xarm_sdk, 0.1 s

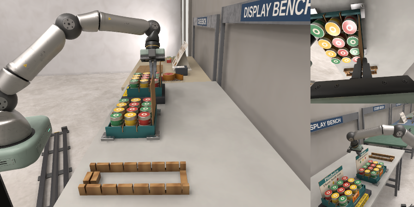R 646 83 219, -11 -42 -90, 97 -26 0, 2. Base. Camera 467 -835 449, 18 91 -36, 98 -21 -5
arm.set_servo_cartesian([645.7, 83.2, 219.0, 179.9, 25.7, 74.8])
arm.set_gripper_position(15)
base.move(0.0, 0.0, 0.0)

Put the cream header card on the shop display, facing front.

arm.set_servo_cartesian([645.7, 83.3, 213.0, 179.7, 25.7, 74.7])
arm.set_gripper_position(0)
